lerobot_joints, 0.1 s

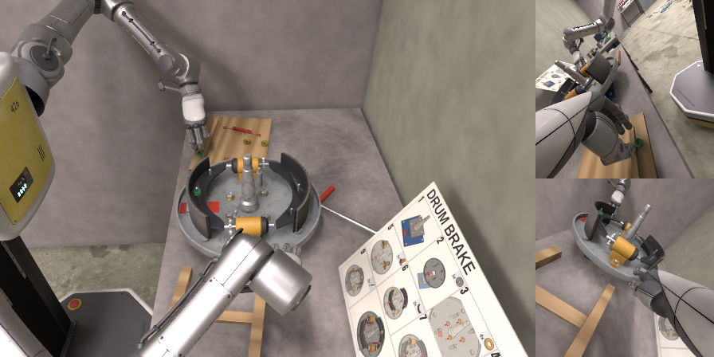R joints 41 45 -30 102 84 -79 -34, 632 -193 80, 1 1 -100, 17 99 1, 38, tips 31 105 101, 29 155 105, 5 164 112, -19 156 105. L joints 40 102 -64 130 117 -33 -63, 423 383 63, 10 2 -99, -17 98 0, 23, tips 15 -31 134, 26 -70 136, 7 -70 136, -11 -44 71. Torso joints 671. Base. Camera 584 -664 804, 5 76 -65, 100 -6 0
{"right_j1.pos": 41.4, "right_j2.pos": 45.4, "right_j3.pos": -29.6, "right_j4.pos": 101.8, "right_j5.pos": 84.0, "right_j6.pos": -78.9, "right_j7.pos": -34.2, "right_grip.pos": 37, "right_thumb_x.pos": 30.5, "right_thumb_y.pos": 104.9, "right_thumb_z.pos": 100.8, "right_index_x.pos": 29.2, "right_index_y.pos": 154.6, "right_index_z.pos": 104.9, "right_middle_x.pos": 4.7, "right_middle_y.pos": 164.3, "right_middle_z.pos": 112.2, "right_ring_x.pos": -19.4, "right_ring_y.pos": 156.1, "right_ring_z.pos": 105.4, "left_j1.pos": 39.9, "left_j2.pos": 101.6, "left_j3.pos": -64.4, "left_j4.pos": 130.4, "left_j5.pos": 116.5, "left_j6.pos": -33.1, "left_j7.pos": -62.7, "left_grip.pos": 22, "left_thumb_x.pos": 15.3, "left_thumb_y.pos": -30.8, "left_thumb_z.pos": 134.3, "left_index_x.pos": 26.1, "left_index_y.pos": -70.1, "left_index_z.pos": 135.9, "left_middle_x.pos": 7.0, "left_middle_y.pos": -70.4, "left_middle_z.pos": 135.5, "left_ring_x.pos": -10.6, "left_ring_y.pos": -43.6, "left_ring_z.pos": 71.3, "t1.pos": 671.4, "forward.pos": 0.0, "left.pos": 0.0, "turn_left.pos": 0.0}

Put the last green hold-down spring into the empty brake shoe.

{"right_j1.pos": 41.7, "right_j2.pos": 45.3, "right_j3.pos": -30.1, "right_j4.pos": 101.7, "right_j5.pos": 83.5, "right_j6.pos": -79.3, "right_j7.pos": -33.8, "right_grip.pos": 36, "right_thumb_x.pos": 30.7, "right_thumb_y.pos": 105.0, "right_thumb_z.pos": 100.9, "right_index_x.pos": 29.2, "right_index_y.pos": 155.0, "right_index_z.pos": 104.7, "right_middle_x.pos": 3.7, "right_middle_y.pos": 162.3, "right_middle_z.pos": 112.2, "right_ring_x.pos": -19.1, "right_ring_y.pos": 155.6, "right_ring_z.pos": 106.2, "left_j1.pos": 38.1, "left_j2.pos": 99.5, "left_j3.pos": -65.6, "left_j4.pos": 129.2, "left_j5.pos": 113.9, "left_j6.pos": -31.3, "left_j7.pos": -63.3, "left_grip.pos": 22, "left_thumb_x.pos": 15.2, "left_thumb_y.pos": -31.6, "left_thumb_z.pos": 134.1, "left_index_x.pos": 26.0, "left_index_y.pos": -70.1, "left_index_z.pos": 135.9, "left_middle_x.pos": 7.0, "left_middle_y.pos": -70.2, "left_middle_z.pos": 134.8, "left_ring_x.pos": -10.6, "left_ring_y.pos": -43.6, "left_ring_z.pos": 71.4, "t1.pos": 671.3, "forward.pos": -0.2, "left.pos": 0.0, "turn_left.pos": 0.0}
